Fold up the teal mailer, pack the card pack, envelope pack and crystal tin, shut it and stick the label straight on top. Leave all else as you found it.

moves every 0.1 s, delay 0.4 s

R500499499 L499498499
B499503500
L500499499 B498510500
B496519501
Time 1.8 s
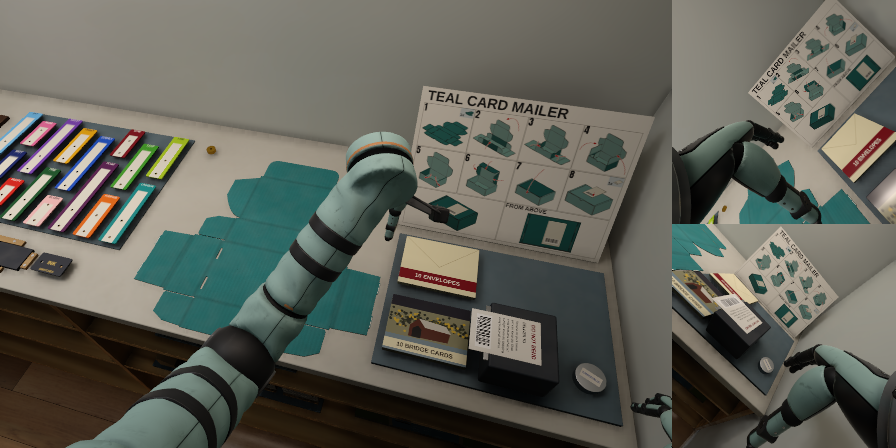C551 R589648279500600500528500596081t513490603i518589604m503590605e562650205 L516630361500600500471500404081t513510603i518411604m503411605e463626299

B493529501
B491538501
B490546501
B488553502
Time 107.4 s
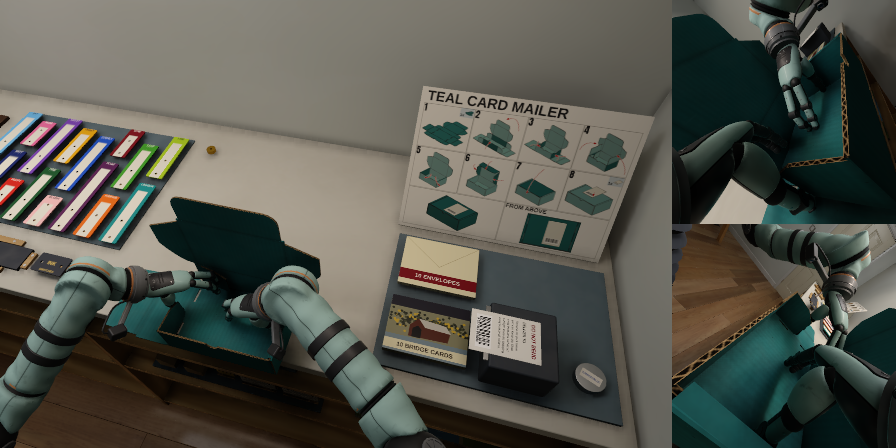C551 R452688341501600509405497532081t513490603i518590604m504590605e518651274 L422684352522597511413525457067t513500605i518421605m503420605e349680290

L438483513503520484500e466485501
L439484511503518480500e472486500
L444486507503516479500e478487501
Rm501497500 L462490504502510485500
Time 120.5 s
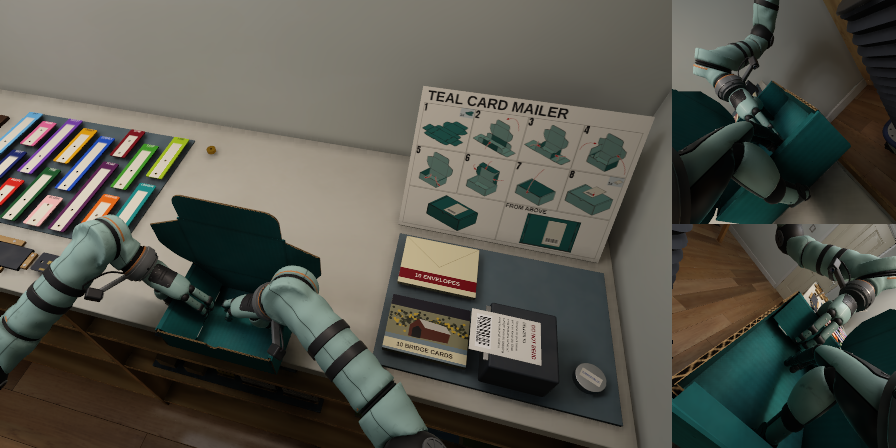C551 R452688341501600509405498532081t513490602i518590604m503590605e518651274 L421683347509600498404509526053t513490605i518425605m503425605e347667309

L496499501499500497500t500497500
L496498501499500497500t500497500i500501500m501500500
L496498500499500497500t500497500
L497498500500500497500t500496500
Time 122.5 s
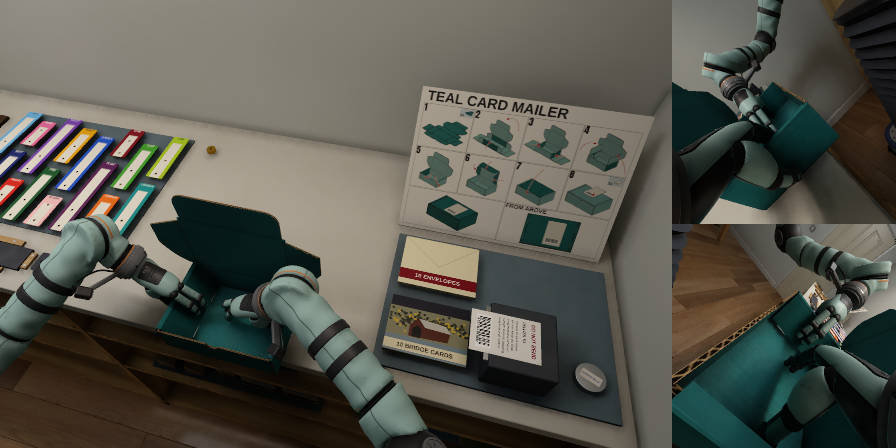C551 R452688341501600509405498532081t513490602i518590604m503590605e518651274 L416684348513599496404514526037t513470605i518421605m504420605e343667308

Lt502484492i499514501m500507500
Lt504473484i499524499m500513499
Lt505468480i499527498m500514499
Rm500496501 L501498499i499519498
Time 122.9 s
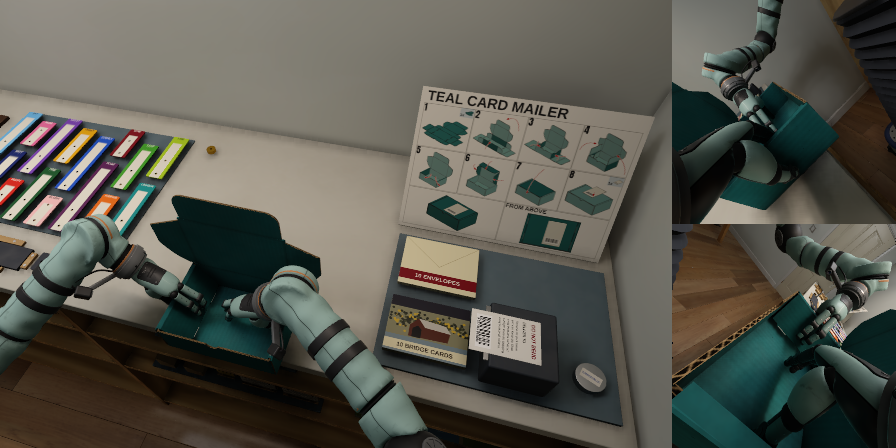C551 R452688341501600509405498532081t513490602i518590604m503590605e518651274 L416684348514599496404514526035t513466605i518419605m504419605e343667308

Lt504470481i500520497m500508499
Lt504470481
Li500520497
Rm500497501
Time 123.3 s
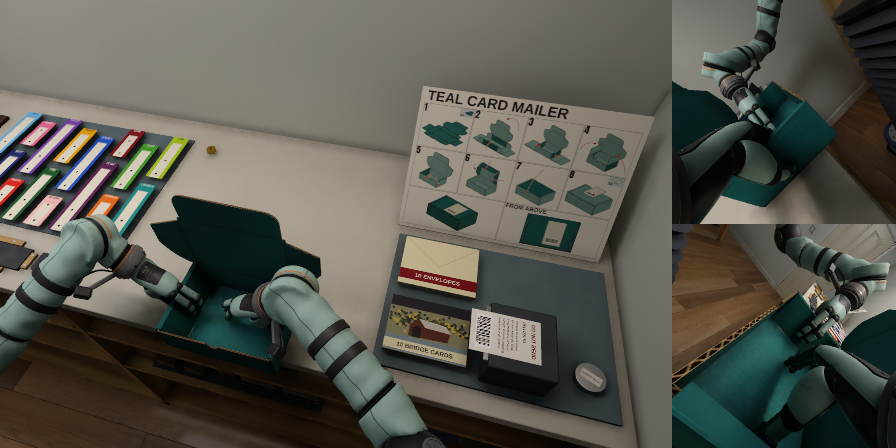C551 R451688341500600510405497532081t514490602i518590604m504589606e518651274 L416684348513599496404514526019t513460602i518429606m504429605e343667308

hold
Rm500498501
hold
hold
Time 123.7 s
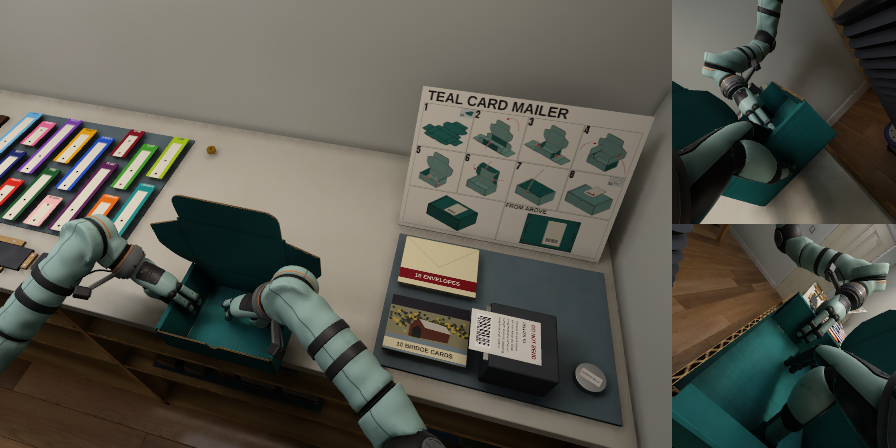C551 R451688341500600510405497532081t513490602i518590604m503589605e518651274 L415684348513599496404514525018t513460603i518430606m504429605e343667308

hold
hold
hold
Rm501499501
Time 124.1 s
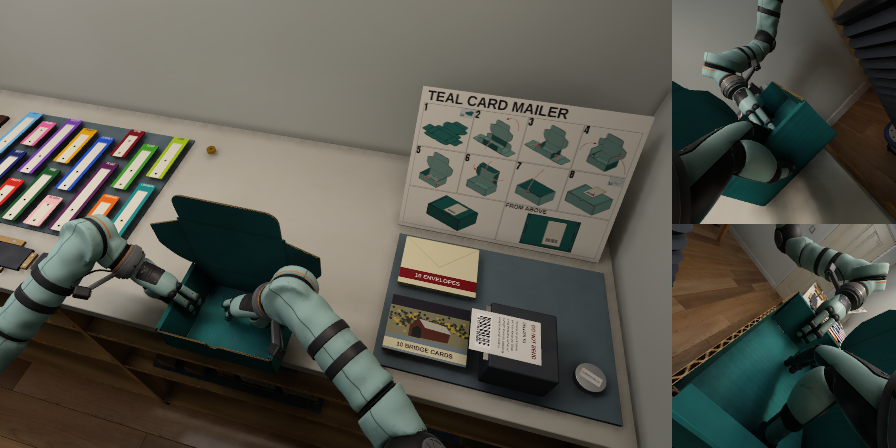C551 R451688341500600510405497532081t513490602i518590604m503589605e518651274 L415684348513599496404514525017t513460603i518430606m504429605e343667308

Lt504472482
hold
hold
hold
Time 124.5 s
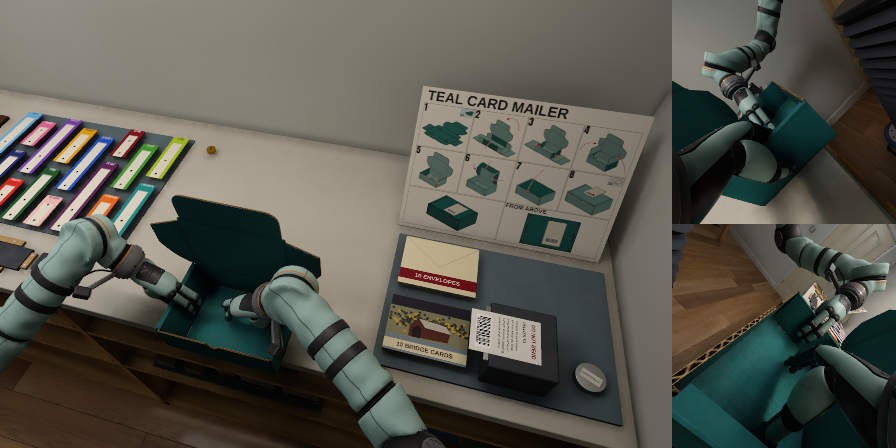C551 R451688341500600510405497532081t513490602i518590604m503589605e518651274 L415684348513599496404514525017t513460603i518430606m504430605e343667308

hold
Rm500500501
hold
hold
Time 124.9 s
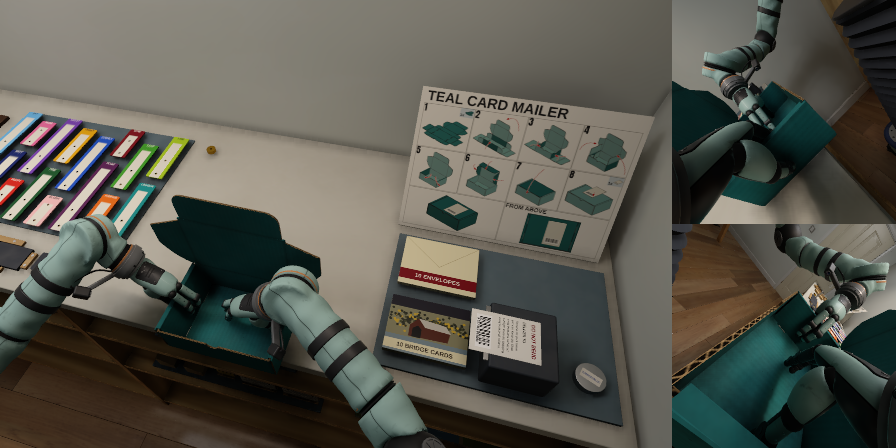C551 R451688341500600510405497532081t514490602i518590604m504589605e518651274 L415684348513599496404514525016t513460603i518431606m504431604e343667308

hold
Rm500501500
hold
hold
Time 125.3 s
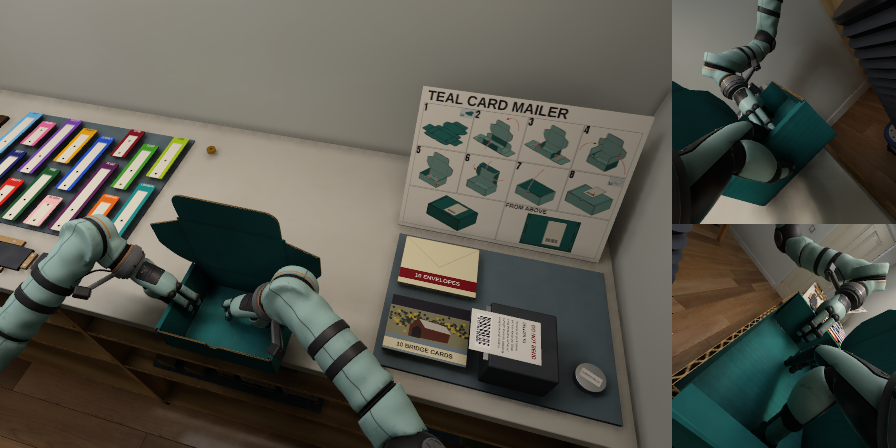C551 R451688341500600510405497532081t513490602i518590604m504589606e518651274 L415684348513599496404514525015t513460603i518432606m504431604e343667308

hold
Lt503473483
hold
hold
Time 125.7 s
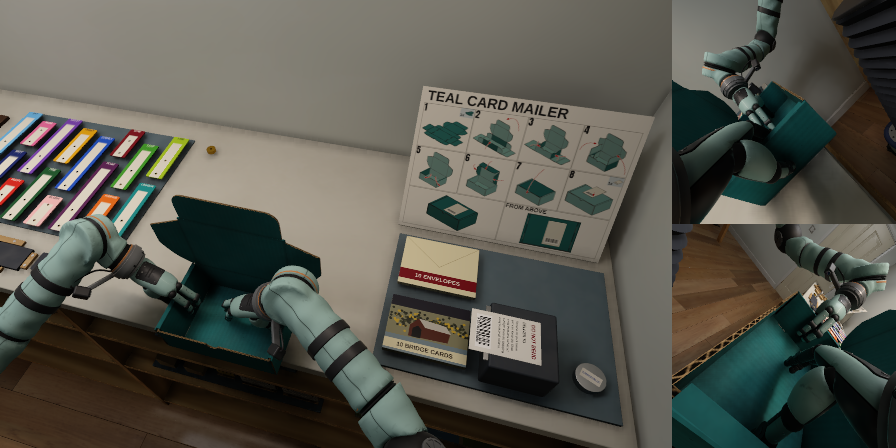C551 R452688341501600509405498532081t513490602i518590604m503589605e518651274 L415684349513599496404514525015t513459603i518433606m504432604e343667308

hold
hold
L504498498
L506497498
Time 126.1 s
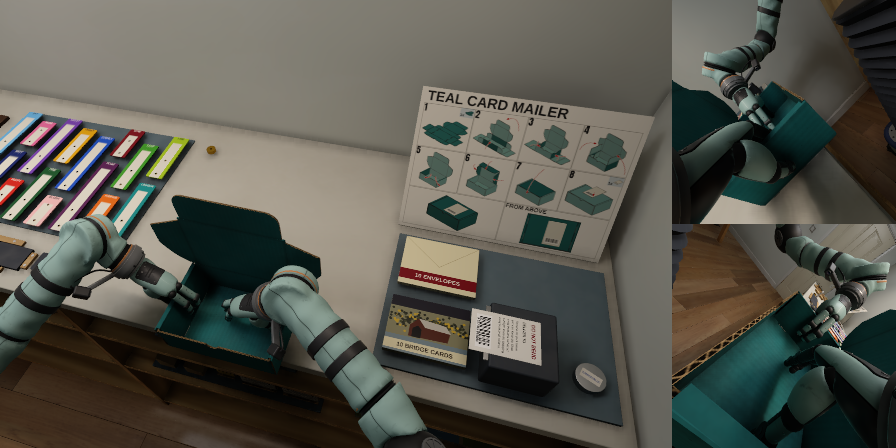C551 R452688341501600509405498532081t513490602i518590604m503589605e518651274 L415684348513599496404514525014t513459603i518433606m504432604e343667308

Rm500502500 L507497498
L508497497i499515497
L508497498
L506497498
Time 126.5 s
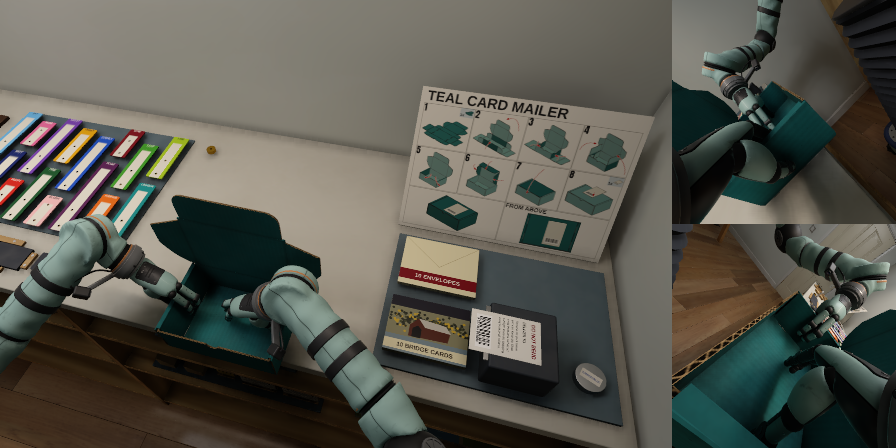C551 R451688341501600509405498532081t513490602i518590604m503589605e518651274 L415684348513599496404514525014t513460603i518434606m504433604e343667308

Lm500502500
Lt504468484i500518495m500507499
Rm501503500 Lt504468483
hold
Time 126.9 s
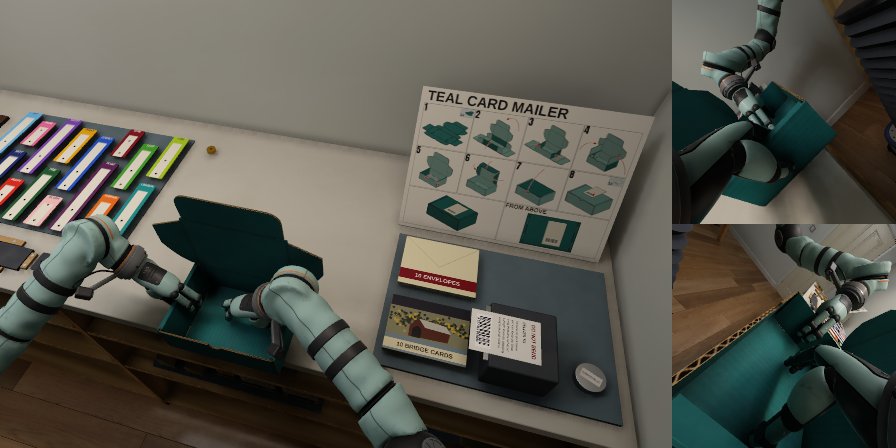C551 R452688341501600509405498532081t514490602i518590604m503589605e518651274 L417684348513599496404514525013t513460603i517435606m504434604e344667308

Lt504470481i500517494m500507498
hold
Rm501504500 L504498499
Rm501504500
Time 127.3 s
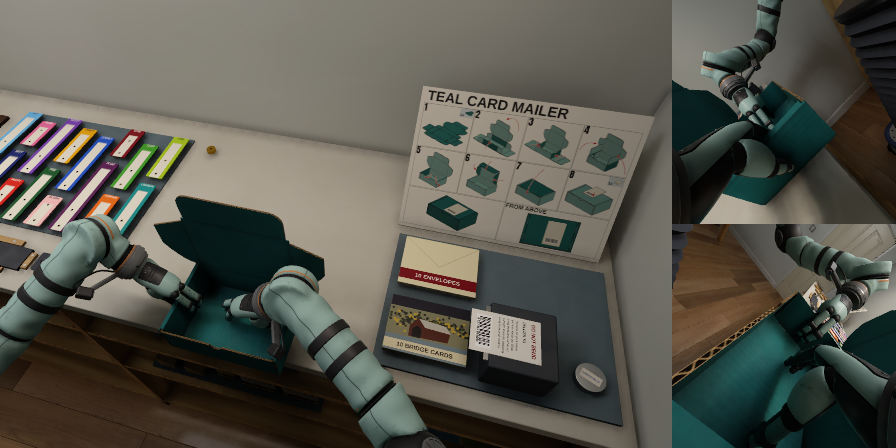C551 R452688341501600509405498532081t514490602i518590604m503589605e518651274 L417684348513599496404513525004t513456603i518440604m504438604e343667308

Rm501504501 L503498498
hold
Rt501504500
hold
L503499499
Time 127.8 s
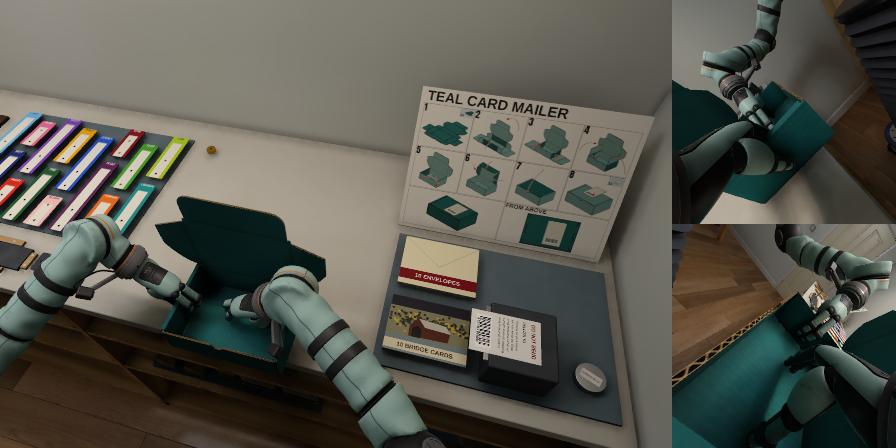C551 R452688341501600509405498532081t514490602i518590604m503589605e518651274 L417684348513599496404513525004t513456603i518441604m504439603e343667308

Rt501504501
L502499499
hold
Rt501504501 L501499499
Rm501504499 L500499499
L499499500
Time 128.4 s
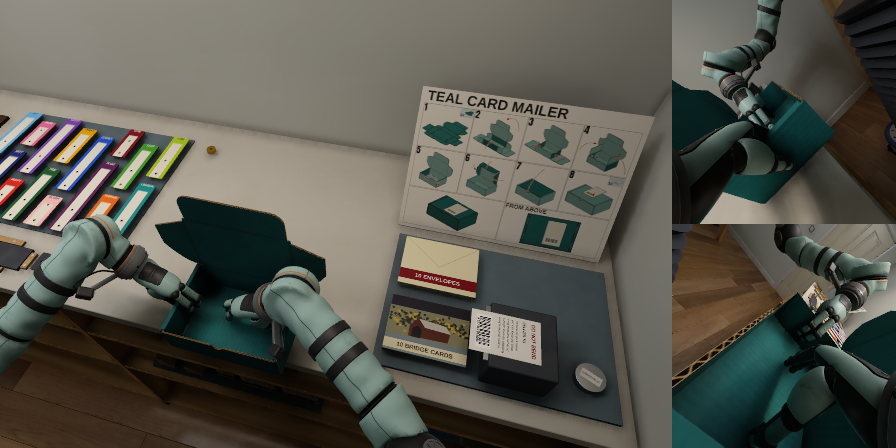C551 R452688341500600510405497532081t514490602i518590604m503589606e518651273 L417684348513599496404514525004t513456603i518440604m504439603e343667308

L499498500t504471482e503501499
L499498500
Rm501501500 Lt504473483m500508498
Rm501500500 L499498499
Rt500504500
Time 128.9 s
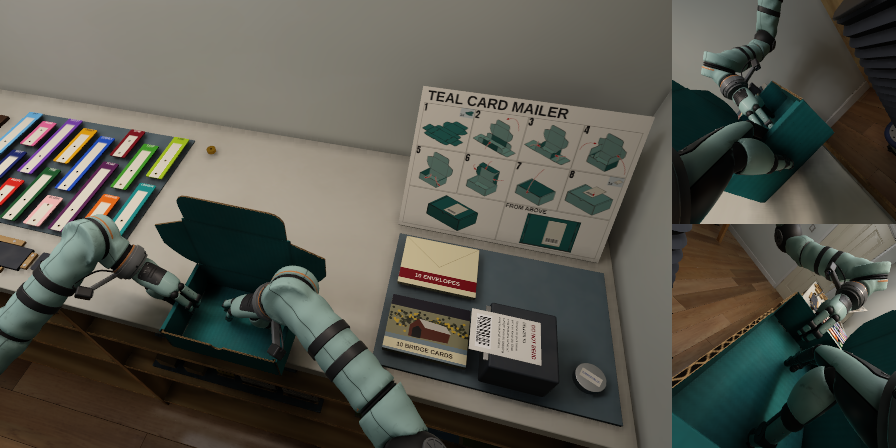C551 R452688341501600509405498533081t514491602i518590604m504592605e518651274 L416684348513599496404514525003t513454603i518439604m504438604e343667308

Rm501499500
Rm500499501
Rm500498501
Lt504474484
Rm500497501
Rm500496501
Rt500504501
Rm500495501
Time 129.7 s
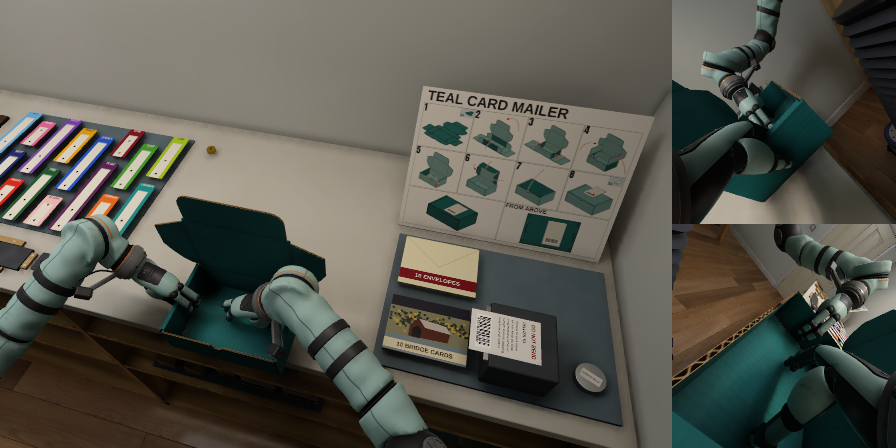C551 R452688341501600509405498532081t514490602i518590604m504592605e518651274 L416684348513599496404514525004t513454603i518439604m503438604e343667308

hold
Rm500495502
Rm500495502
Rm500494502
hold
hold
hold
Rm500493501 Lm500509497
hold
hold
Rt499504501m500492502
hold
hold
hold
Rm501492501
hold
hold
Rm501492501
hold
hold
hold
Rm500492502
hold
hold
hold
Li499519494m501510496
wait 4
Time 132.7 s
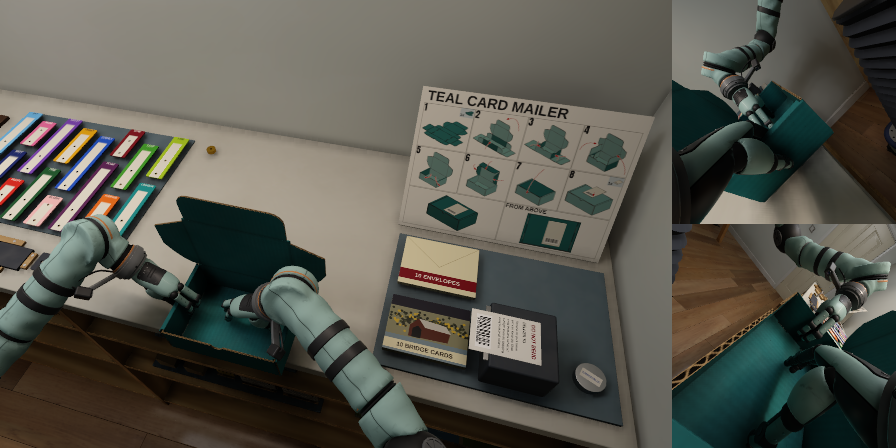C551 R451688341501600509405497532081t513490602i518590604m503590605e518651274 L416684348513599496404514525003t513454603i518439604m504438603e344667308

L502498500t503478487i499517495m500508497
L505498500t501490496i500507499m500504499
L509495499500500501500t500499500i500499500m500499500
Rt499505500 L512490499501500502500t500499499i500498500m500498500
Rm501494501 L510476499502500506500t500498498i500496500m500496500
L506462499502500509500t499498498i500496500m500496500
Rt500504501m502495501 L498464499502500510500t500495497i500496501m500496501
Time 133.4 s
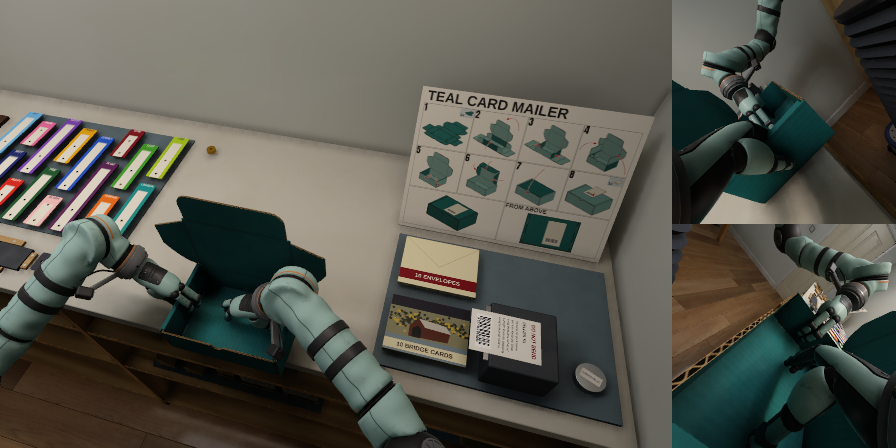C551 R451688341500600509405497532081t513490602i518590604m503589605e518651274 L417684348513599496404513525005t513458604i518440604m504439603e344667308

Rm502496501 L490474500502500509500t501493496i500498500m500499500
L491491501501500506500t501496497i500501500m500501500e497491507
L495506501t500508501m500502501
Rm502496501 L498511500t500516502i500503500
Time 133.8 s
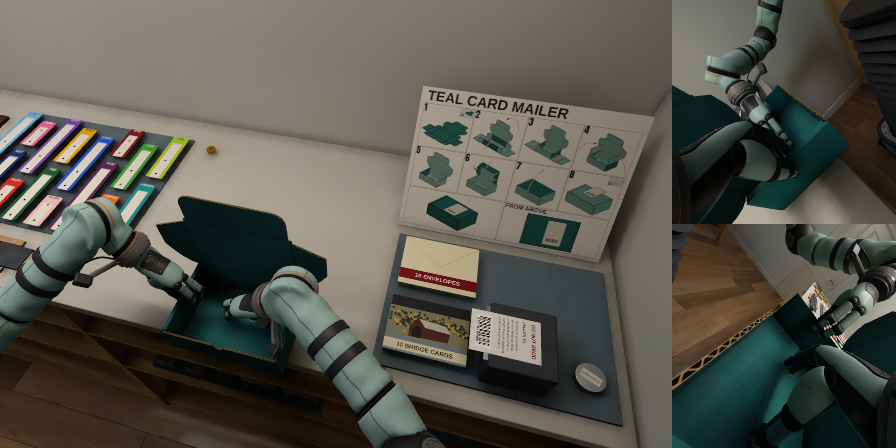C551 R451688341500600509405497532081t512491602i518590604m503588605e518651274 L419671348500600500403500526016t512463604i518435604m504434603e344657317

Rm502497501 L500509500t500517502m500502501
L499507500i500503501m500502501
Rt501503500 Li500504501
Rm502497501 Lm499504501
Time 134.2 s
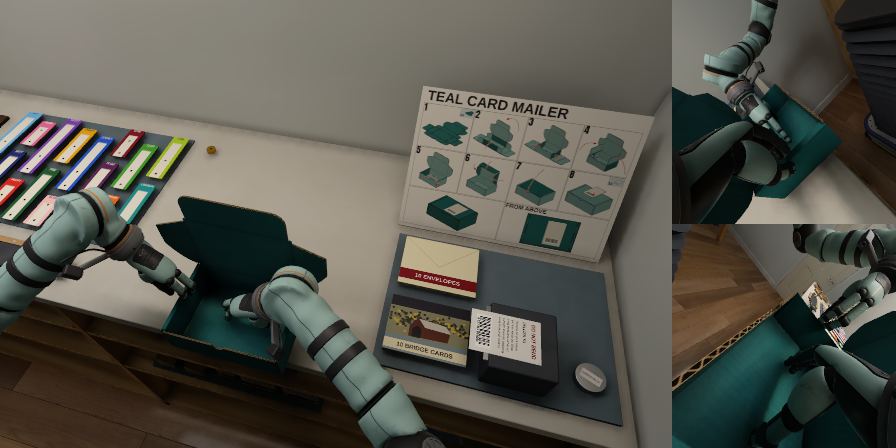C551 R451688341501600509406497533081t512491602i518590604m503588605e518651274 L416671349495600501403495526015t513463603i518436604m504435604e343656319

Li500506500
Rm501497501 Li500507499m500505500
Li500507499m500506499
Li500508499
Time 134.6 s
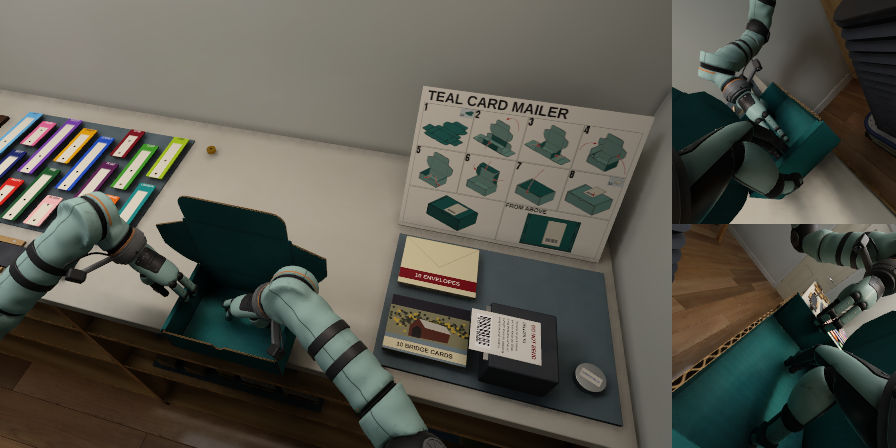C551 R452688341501600509406498533081t513493602i518590604m504589605e518651274 L416673348496600501403496526029t513477604i518435606m503435606e343657317

Rt501502501
Rm501497501 Li500508499m500506499
hold
Li499509498m500506498
Rt502502500
Li499509498m501507498
Li500509498
hold
Li500508499
Lm500505499
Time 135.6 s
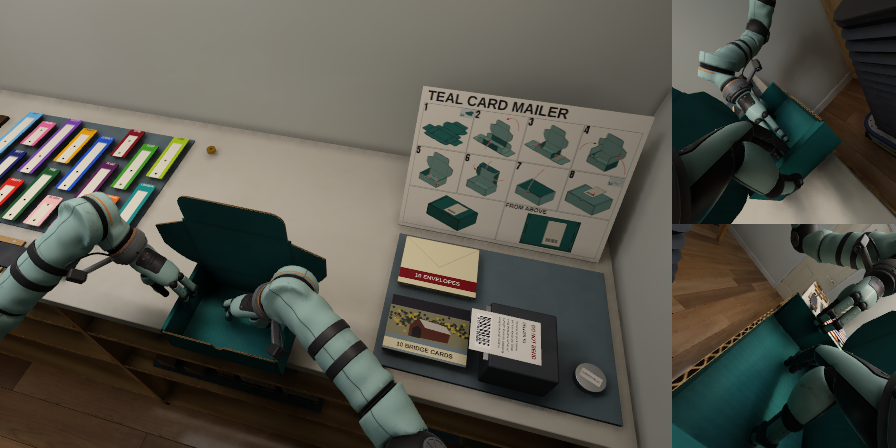C551 R452687341501600509405498533081t513493603i518590604m504589606e517651274 L416673348496600501403495526028t513477604i518437605m503437605e343657317

hold
Rm500496500
Lm500504499
hold
Rt502500501
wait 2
Rt503501500
hold
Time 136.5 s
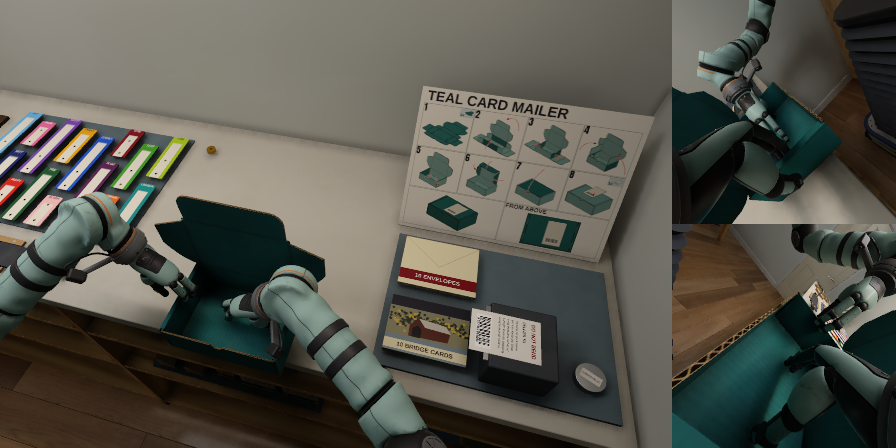C551 R451688341501600509405498532081t513494602i518590604m504590605e517651274 L416673348496600501403495526026t513477604i518439605m504438605e343657317

Rm500496501
Lm499504499
hold
Lm500503499
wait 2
Rm500496502
Rt504500500
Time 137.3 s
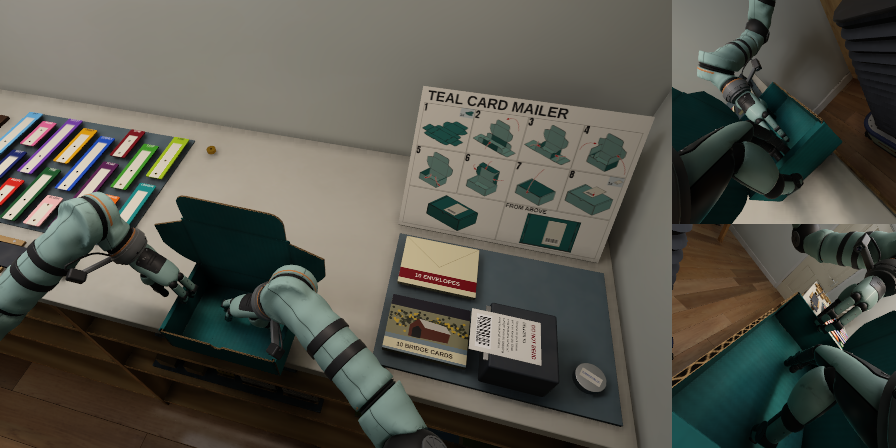C551 R452688341501600509405498532081t513494602i518590604m504590605e517651274 L416673348496600501403495526027t513477604i518439605m503438605e343657317

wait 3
Rt503500501
hold
Lm500503499
L498498501
Rm500497500 L499493500
L499489500m500503499
L499491501
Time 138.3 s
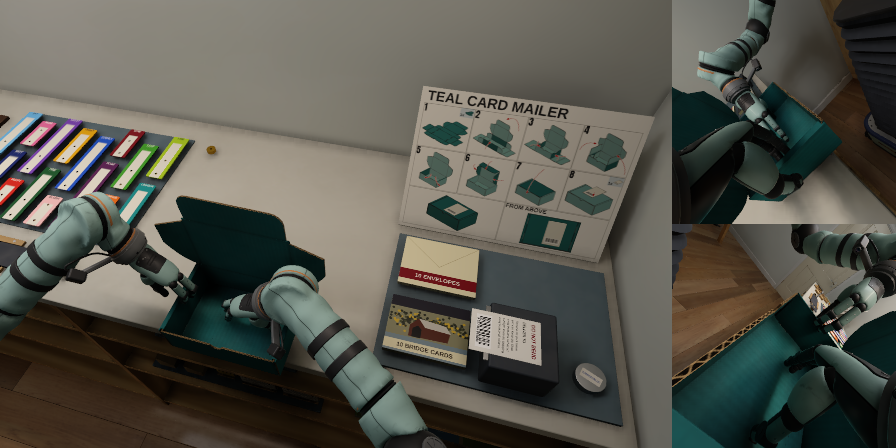C551 R451687341501600509405498532081t513494603i518590604m504589606e517651274 L416673348496600501403495526027t513477604i518439605m503438605e343657317

L499497501m500500501
L499504500i500501499
L499509500i500500499m500501501
Rm500498501 L499508500i500499500m500502500
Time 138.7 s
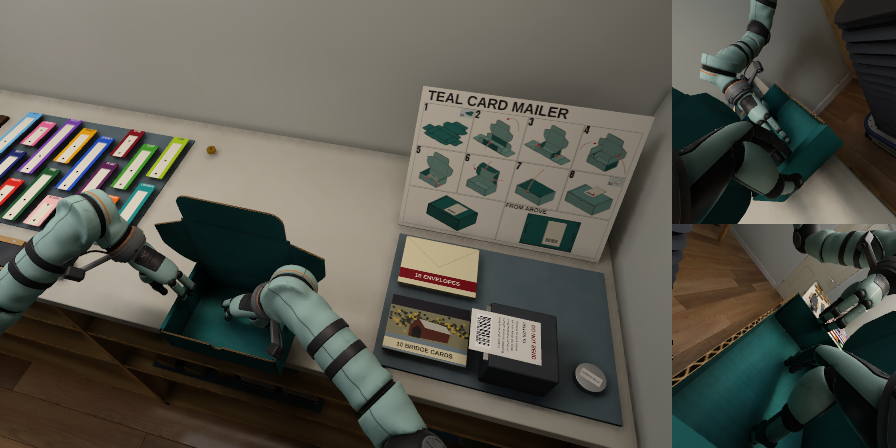C551 R451687341501600509405498532081t513493603i518590604m504589605e517651274 L416670348495600501403495526023t513477604i518443605m503440604e343655319

hold
Li501497502m500502500
Rm500498500 Li501496502m500503500
Li501495503
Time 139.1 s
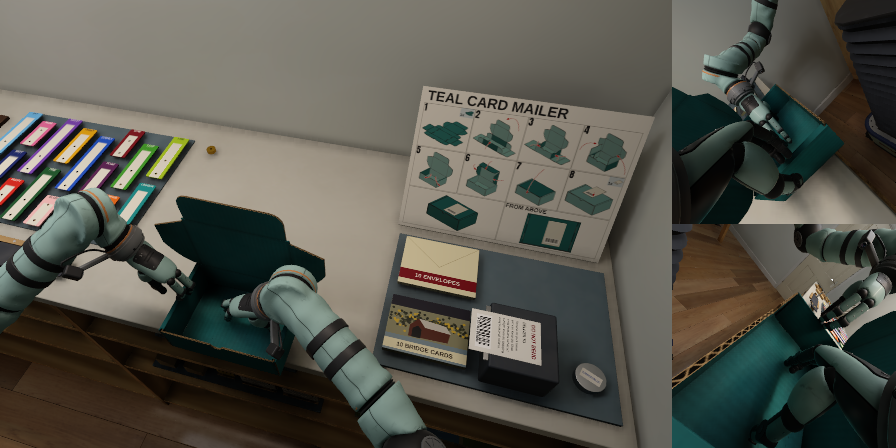C551 R451687341501600509405498532081t513494603i518590604m503589605e517651274 L416671348496600501403496526023t513477604i517443603m503440605e343656318

Li501494503
Li501493502
Rm500499501 Li501492502m500504499
Li501491502
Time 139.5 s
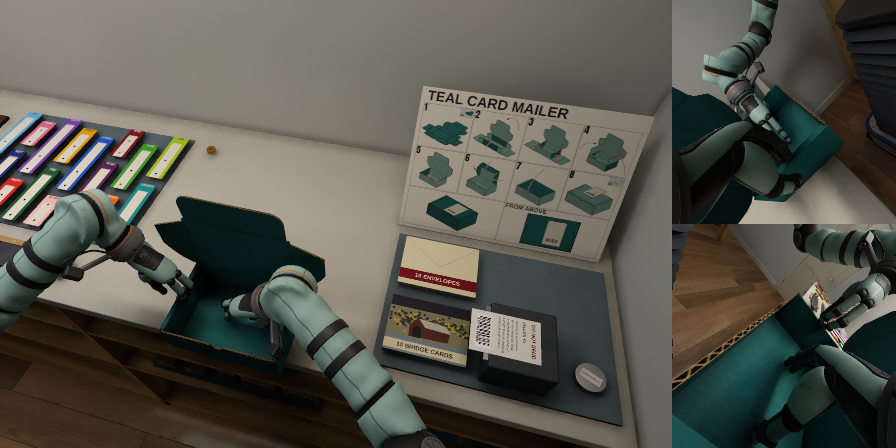C551 R451687341501600509405498532081t513494603i518590604m503589605e517651274 L416671348497600501403496526023t513477604i517443603m503440605e343656318

hold
Li501490502
Li501489502m501505498
Li501488502
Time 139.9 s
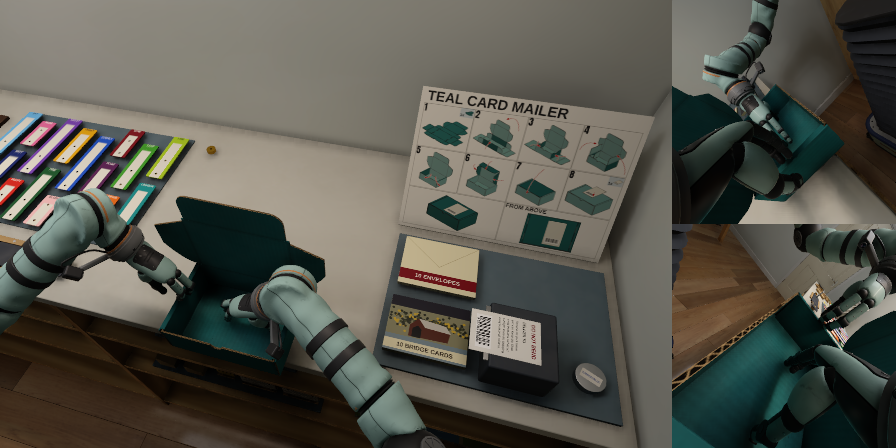C551 R451688341502600509405499532081t513494603i518590604m503589605e517651274 L416671348497600501403497526023t513477604i518443604m503440606e343656318

Rm501499501 Li501487502m500506498
Lm500506498
Li501486502
Li501485502m500507498
Li501484502
hold
Rm501500500 Li502483501m500508497
hold
Li502482501m500509497
Li501487500m500509497
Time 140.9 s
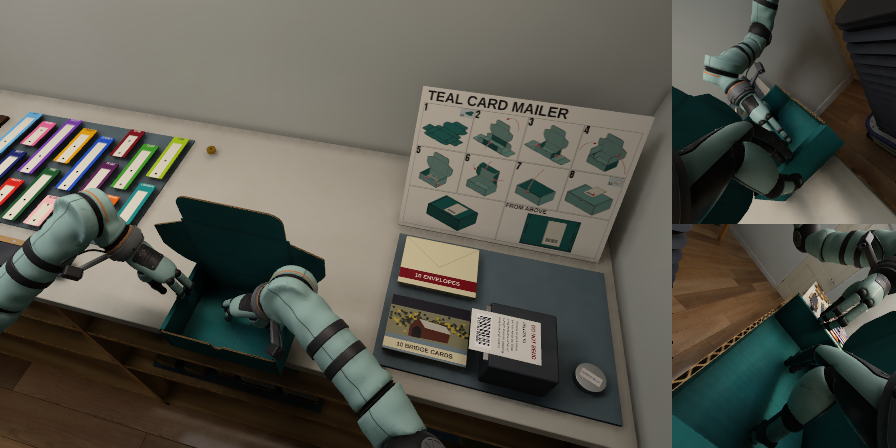C551 R451687341501600509405498532081t513494603i518590604m503589606e517651274 L416670348497600501403497526024t513477604i517442605m504439606e343656318

Li499509500
Rm500499500 L497505501500500502500i499515499
Li499515499m500507500
L497504501i499509499
Lm500506501
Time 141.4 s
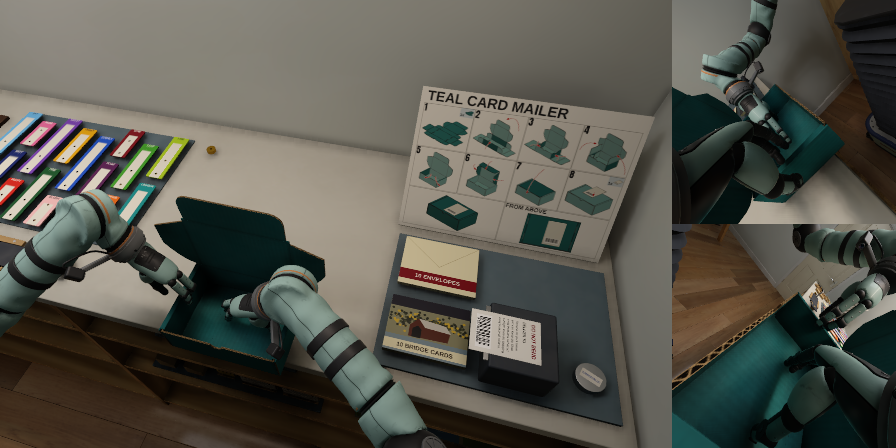C551 R452687341501600509405498532081t513495603i518590604m504590605e517651274 L417671348496600501404496526031t513477604i519426606m504442603e343656318

Li500503500m500506501
Li500503500
Li500503500
Li500503499m500505501
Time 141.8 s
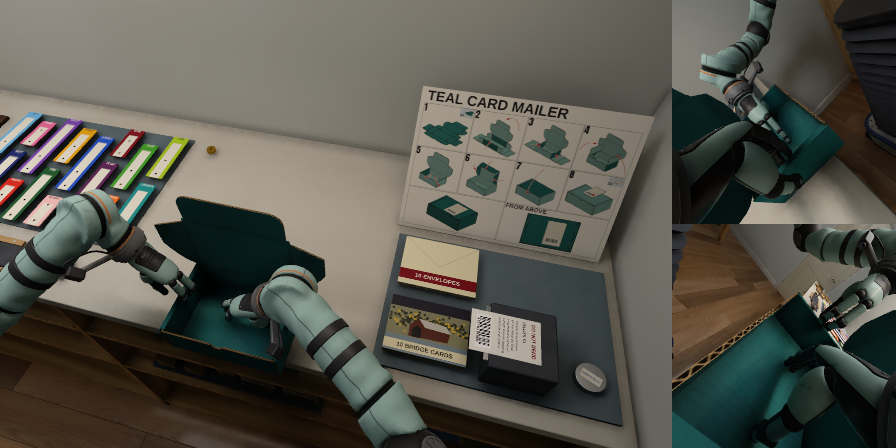C551 R452687341502600509405499532081t513495603i518590604m504590605e517651275 L417671348496600501404496526023t513477604i518442605m503443604e343656318

Li500503499
Li500504499
Lm500504501
hold
Lm501503501
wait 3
R501497499t502503502i500495501m500497500 L497502501t500502500i500499500m500500501
R501486499t500513502i500490501m500492500 L497497501t500505500i500495500m500496501
R500468500t498516501i500486501m500488500 L500492500500500500500i500494500m500494500
R499456499t498512500i500487500m500488500 L504489498500500498500m500494500
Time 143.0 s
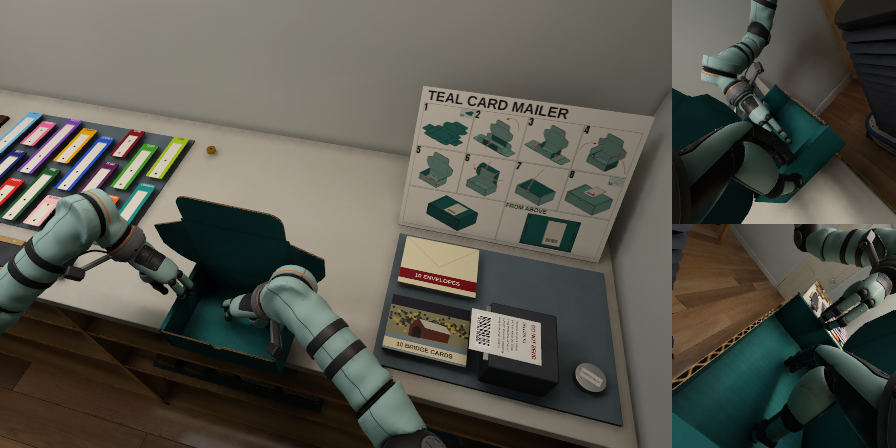C551 R452687341502600509405499532081t513495603i518590604m504590605e517651275 L417671348496600501404496526021t513477604i518444605m504443605e343656318

R499458498t499508499i500488500m500488500 L508493496499500497500m500498499
R500466498t500508500i500488500m500488500 L511499496499500497500m499501500e511506498
R500480499t500503500i500490500m500488500 Le509506498
R500493499t500502500i500495500m500493500 L502500499500500499500m500501500
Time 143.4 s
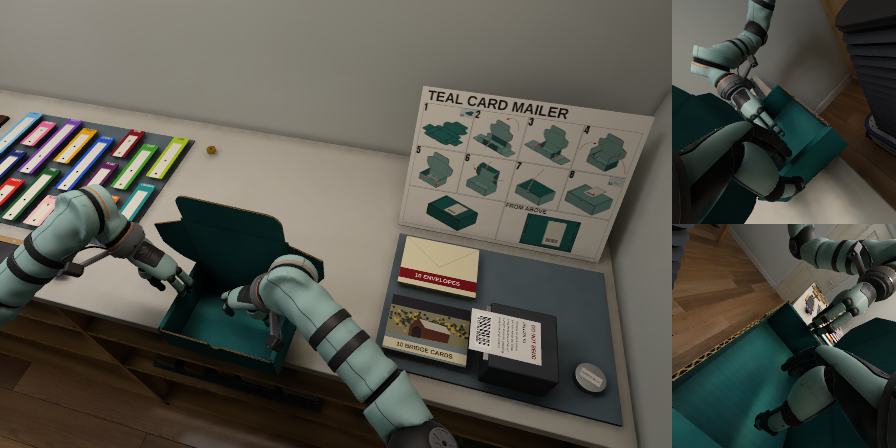C551 R452676341501600509405498532056t513508605i518575605m504578605e520644277 L417668349497600501404497526031t513482604i518439605m504438606e343654320

Rt500502500i500497500m500495500
Rt500503500m500497500 L500499499
Rt501512498i500491498m500496499
R501499499t500501500i500499500m500499500
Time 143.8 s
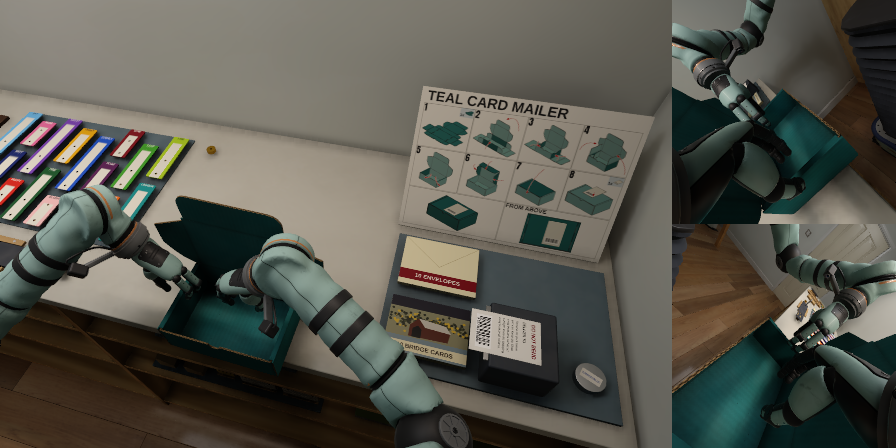C551 R452667341501600509405498532038t513514605i518563605m504565605e522639279 L420668348500600500404500526031t513482604i518439605m503439605e346656319

R505500498499500500500t500507499i500496500m500497500
R510500496498499500500t499496501i500504501m500500501
R517500494498498500500
R522501493497498500500
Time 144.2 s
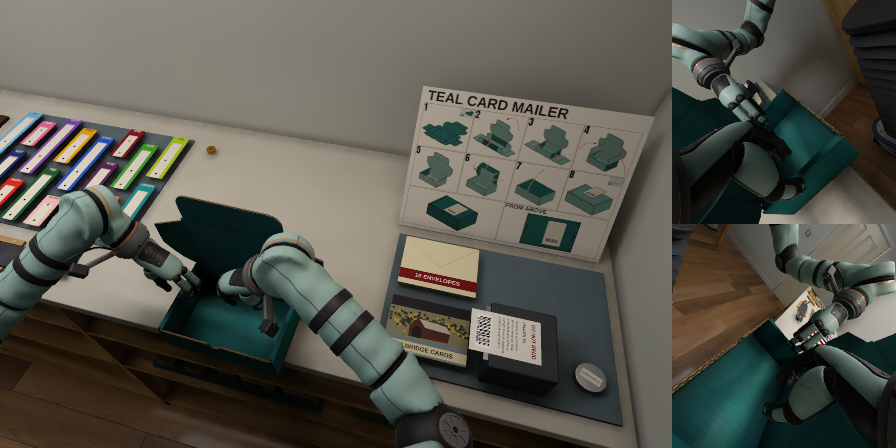C551 R452667341501600509405498532026t513521604i518558604m504561605e522639279 L420668348500600500404500526031t513482604i518439605m504439605e346656319

R523502492497498500500t500498500
R523501492497498500500
R523501492496497500500
R522501493496497500500
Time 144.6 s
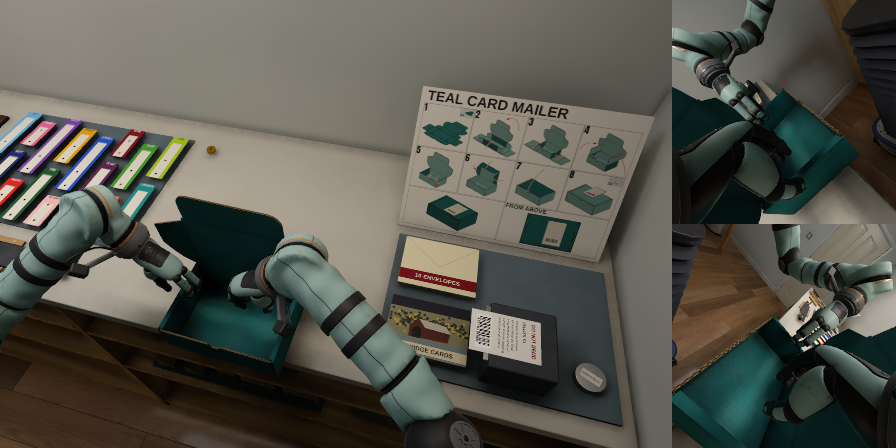C551 R459667338500600505405499530031t512518605i518561605m504561606e526638275 L420668348500600500404500526031t513482604i518439605m504439605e346656319

R513500496
R504499498
hold
hold
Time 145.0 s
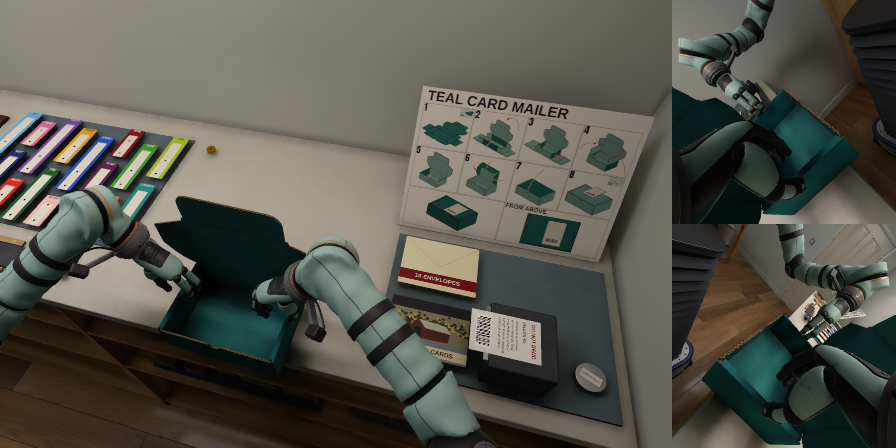C551 R469668335499600500404499526032t512517604i518561605m504561606e530636270 L420668348500600500403500526031t513482604i518439605m504439605e346656319

hold
hold
hold
R500498498 L499498498
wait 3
Re493512501
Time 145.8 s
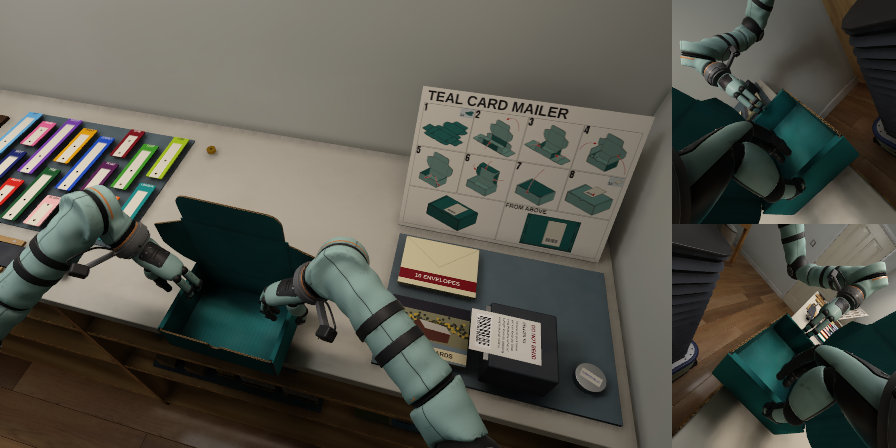C551 R470668334500600500404500526032t512517604i518561605m504561606e531636270 L420668348500600500404500526031t513482604i518439605m504439605e345656319

Re484528500
Re477537501
Re472537502
Re469535503
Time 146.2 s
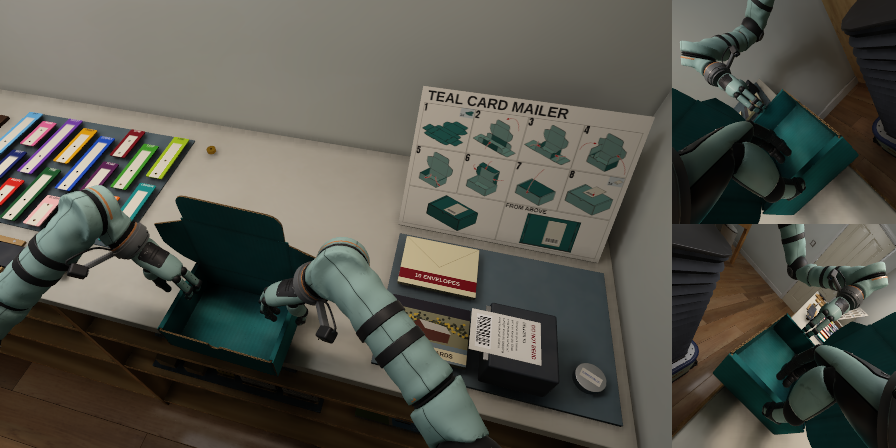C551 R470668334500600500403500526032t512517604i518561605m504561606e530638269 L420668348500600500403500526031t513482604i518439605m504439605e345656319

R499499499e465531504
Re462528505
Re465521505
hold
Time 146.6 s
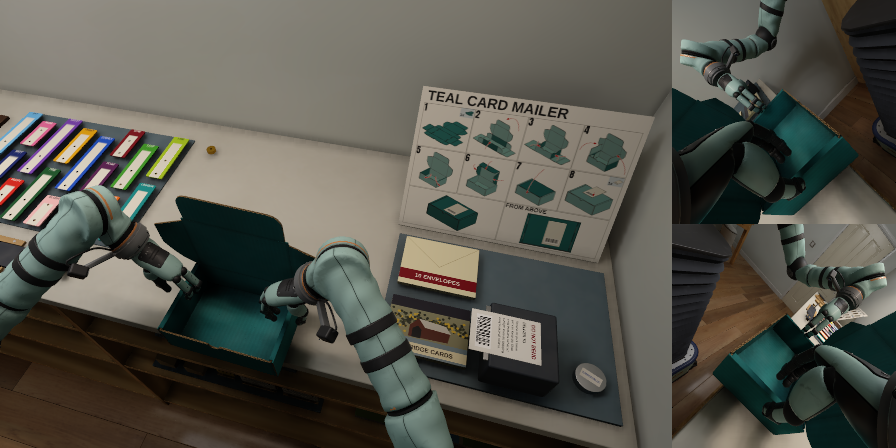C551 R470668334499600500403499526032t512517604i518561605m504561606e519654270 L420668348500600500403500526031t513482604i518439605m504439605e345656319

hold
hold
R500502498t500504500i500496500m500496500 L500503499t500498500i500502500m500503500
R499507498t500505500i500495500m500494500e492506498 L499507499500501500500t500496500i500504500m500505500
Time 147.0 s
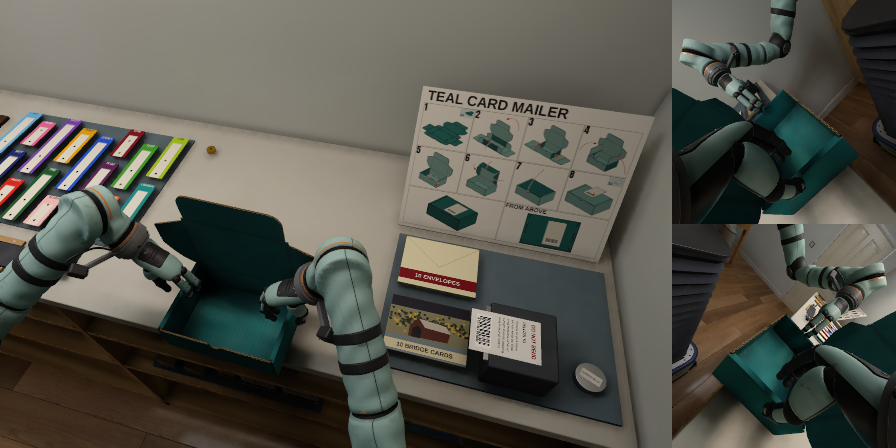C551 R470668334499600500404499526032t512517604i518561605m504561606e506663271 L420668348500600500404500526031t513482604i518439605m504439605e345656319

R498512498500501500500t500505500i500495500e489510496 L499512499m500505500
R498517498t500505500i500495500m500494500e489511493 L498517500t500497500i500504500m500505500
R498519497500501499500t500504500i500495500m500494500e489512492 L498519499500501500500t500497500i500504500m500505500
R498517497t500504500i500494500m500494500 L498517499m500505500
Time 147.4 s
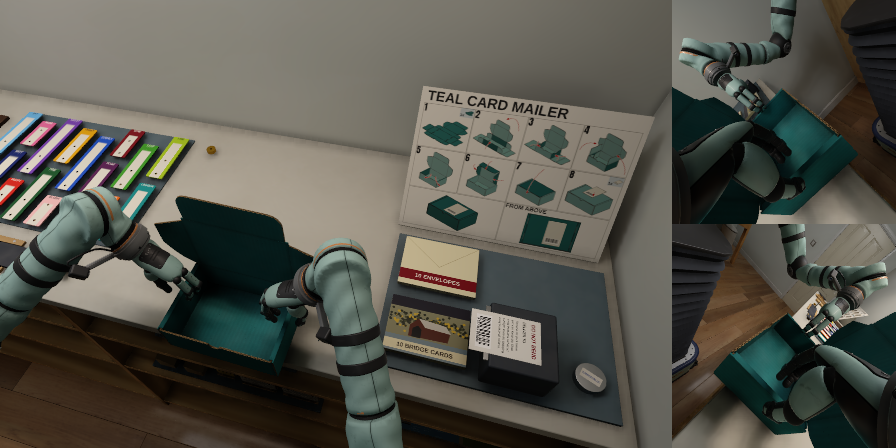C551 R470670334500600500404500526026t512520604i518558605m504558606e505664270 L420670348500600500404500527027t513481604i518440605m504441605e345657318

R499510498t500504500i500494500m500494500 L499510499t500497500i500504500m500505500
Rt500504500i500494500m500494500 Lt500497500i500504500m500505500
Rt500505500i500494500m500499499 L500499499t500497500i500504500m500505500
Rt500505500i500494500 Lt500497500i500504500m500500499
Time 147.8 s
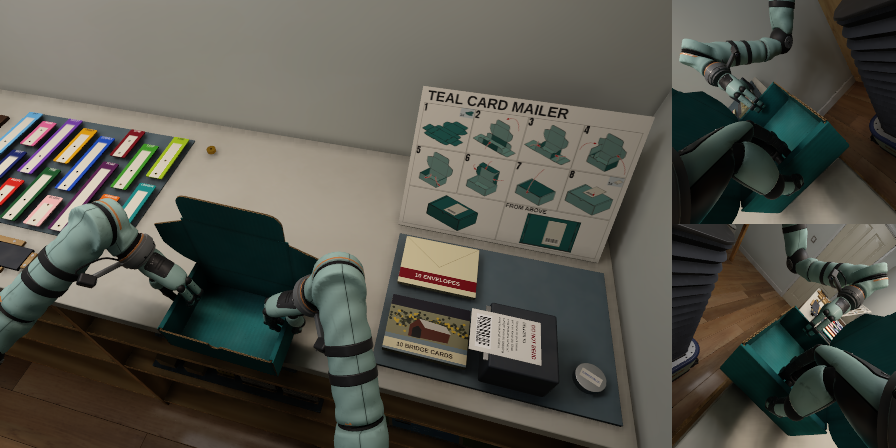C551 R469677333500600500404500528016t513524605i518553606m504552606e502668268 L419678348500600500404500528019t513478604i518445605m504447605e346660315

Rt500504499i500497499m500496499 Lt500497500i500504500m500500499
Rt501508497i499494497m500494498 Lt500496500i500504500
Rt501513495i499491495m500493498 Li500499500
Lt499496500i500499500
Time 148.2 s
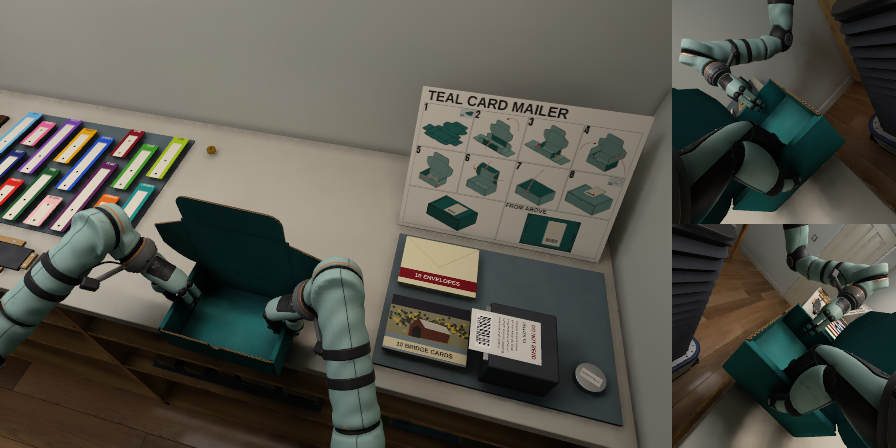C551 R469679333500600500404500528008t513528605i518548607m504549606e500670267 L419679348500600500404500528011t513474604i518450605m504451606e346662314

R500498500t501514495i499490496m500493497 L499498500t500499500i500503499
R499498505 L499498505t500495498i499507498m500502499
R497498511 L497499511t501490496i499511496m500505498
R496499521 L495499520t501488496
R494498529 L493498528
